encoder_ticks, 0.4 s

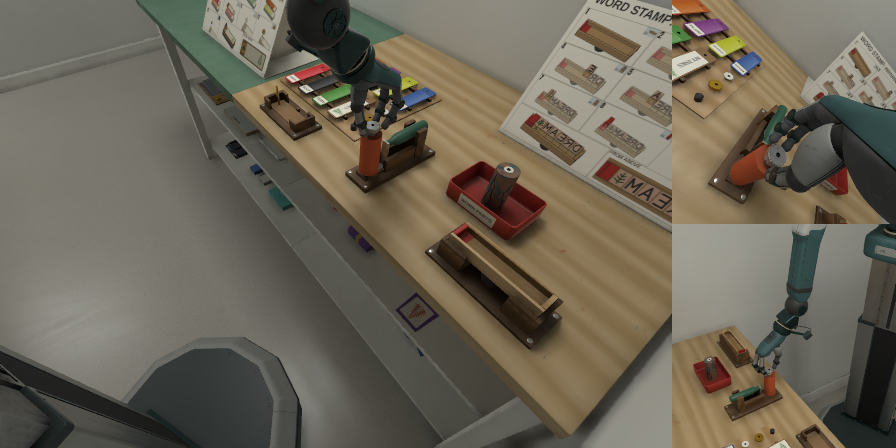R joints 28 71 101 -29 0, 539 -233 132, 0 1 -100, 88 -47 0, 28, tips 11 24 124, 30 66 125, 7 69 126. Torso joints 980. Base. Camera 44 -433 502, 55 31 -78, 48 -88 -1
2363,2859,3194,1720,2052,28,11,24,124,30,66,125,7,69,126,980,0,0,2048

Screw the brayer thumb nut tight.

2363,2859,3194,1720,2052,3,13,44,121,26,53,123,10,59,123,980,0,0,2048
